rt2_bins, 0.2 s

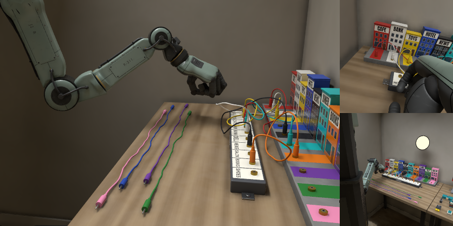R 640 -149 81, 34 22 -92, 63 -77 5, 12, tips 22 34 129, 23 77 130, 8 52 90, -13 48 80. Base. Camera 12 -1022 330, 46 84 -28, 88 -48 -1

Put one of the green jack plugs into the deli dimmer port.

0 117 136 123 128 129 139 236 128 131 128 128 126 128 128 128 128 128 128 128 128 128 128
